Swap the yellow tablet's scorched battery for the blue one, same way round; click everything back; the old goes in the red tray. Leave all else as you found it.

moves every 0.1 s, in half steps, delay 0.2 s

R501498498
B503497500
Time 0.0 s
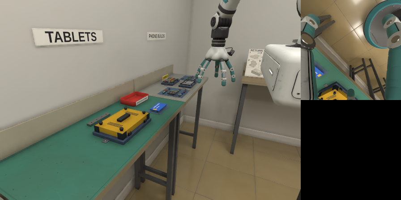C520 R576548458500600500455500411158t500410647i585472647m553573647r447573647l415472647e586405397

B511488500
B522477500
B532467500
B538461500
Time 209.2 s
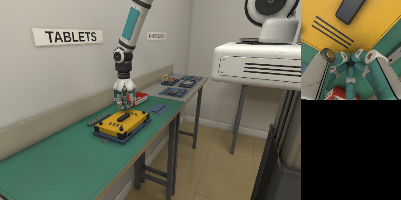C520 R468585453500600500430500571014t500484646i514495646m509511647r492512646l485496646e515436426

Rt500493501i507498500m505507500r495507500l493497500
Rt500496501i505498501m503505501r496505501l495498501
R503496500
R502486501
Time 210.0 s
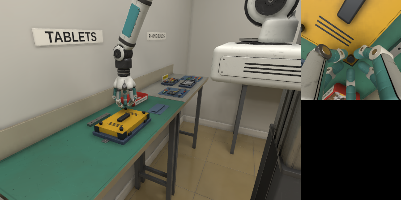C520 R468576452500600500430500571035t500474646i524492646m515521646r485521646l476492646e518431424

R522430437t500489500i511497500m507509500r493509500l489496500
R525440421t500489500i511496500m507509500r493510500l489496500
R528448416t500489500i512496500m507510500r493510500l489496500
R529450414t500489500i512496500m507510500r493510500l489496500
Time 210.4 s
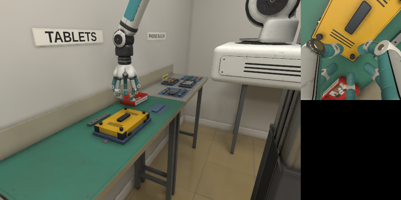C520 R472564441500600500430499571059t500462646i535489646m522530646r478530646l464488646e525417415

R528450416t500489500i511496500m507510500r493509500l489497500
R526452420t500489500i511497500m507510500r493509500l489497500
R526458427t500489500i511497500m507509500r493509500l489497500
R520468446t500489500i511497500m507509500r493510500l488496500
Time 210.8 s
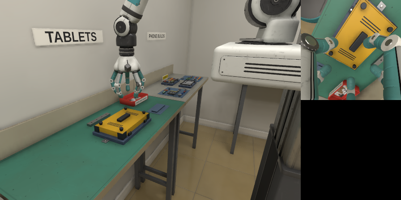C520 R477553422500600501430499571087t500448646i549484646m530542647r470541646l451484646e533407403

R513480466t500489500i511496500m507509500r493510500l488496500
R506490487t500489500i511496500m507510500r493510500l489496500
R504496498t500489500i511496500m507510500r493510500l489496500
Rt500489500i511496500m507510500r493509500l489496500
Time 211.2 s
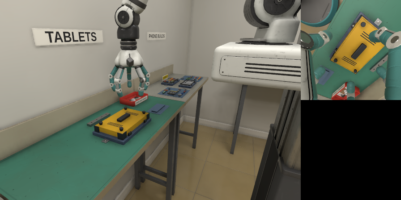C520 R479549414500600500430500571119t500432646i564479647m540554647r460555647l436479647e537403398

Rt500489500i511496500m507509500r493509500l489497500
Rt500489500i511497500m506509500r493509500l489497500
Rt500489500i511497500m506509500r493509500l489497500
Rt500491500i510497500m506508500r494508500l491497500
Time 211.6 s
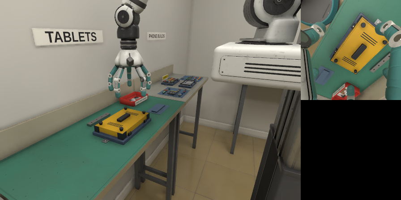C520 R480548414500600500430500571149t500417647i578475647m548566647r451566647l422475647e537403398

Rr497505500
Rl498499500
hold
hold
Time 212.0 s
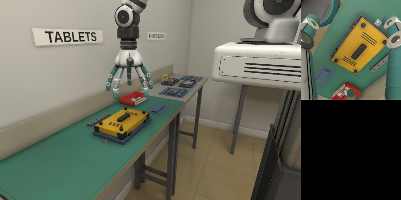C520 R479549414500600500430500571158t500410647i586472647m553573647r447573647l414472647e537403399

hold
hold
hold
hold
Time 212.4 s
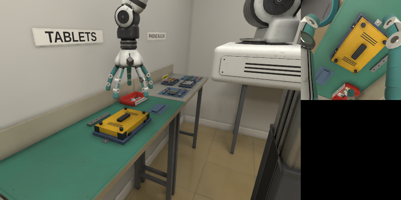C520 R479549414500600500430500571158t500410647i586472647m553573647r447573647l414472647e537403399

hold
hold
hold
hold
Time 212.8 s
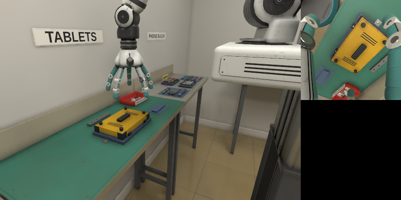C520 R479549414500600500430500571158t500410647i586472647m553573647r447573647l414472647e537403399

done
